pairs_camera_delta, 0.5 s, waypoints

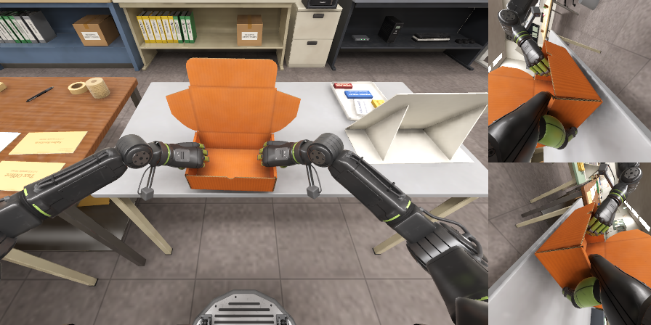R 94 0 679, 4 9 99, -100 -3 4, 4, tips 15 41 124, 19 59 124, 4 60 123, -12 60 121, -27 60 108. L -159 5 675, -3 10 99, -100 3 -4, 4, tips 14 -37 123, 18 -55 124, 4 -56 124, -12 -58 121, -27 -64 109. Base. Head 0 50. Camera 1363, 0 -64 -77

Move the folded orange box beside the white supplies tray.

R: position x=+22 y=-21 z=-43 rotation rx=-0.1 ry=-1.4 rz=-0.9 grip=-4 thumb thumb_x=+5 thumb_y=+36 thumb_z=-22 index index_x=+1 index_y=-18 index_z=-7 middle middle_x=+0 middle_y=-5 middle_z=-2 ring ring_x=+0 ring_y=-3 ring_z=-1 little little_x=+0 little_y=+0 little_z=+0 | L: position x=+22 y=-17 z=-45 rotation rx=-0.1 ry=-0.7 rz=-1.0 grip=-3 thumb thumb_x=+6 thumb_y=-36 thumb_z=-20 index index_x=+1 index_y=+21 index_z=-10 middle middle_x=+0 middle_y=+8 middle_z=-4 ring ring_x=+0 ring_y=+3 ring_z=-1 little little_x=+0 little_y=+1 little_z=+0 | base forward=+0 left=+0 turn_left=+0.0 | head pan=+0.1 tilt=+0.0
